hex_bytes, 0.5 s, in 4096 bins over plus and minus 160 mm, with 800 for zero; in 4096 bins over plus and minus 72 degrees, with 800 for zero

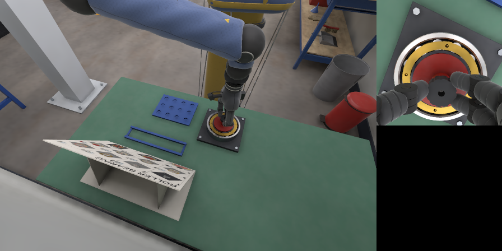R 156 609 450, 1 100 0, -3 0 100, 26, tips 0 -24 176, 15 23 177, -15 26 178. Base. Camera 707, 0 83 56, 100 0 0

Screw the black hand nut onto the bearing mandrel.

80D8188018067FFD83ED0800800800800800800800800800800800800
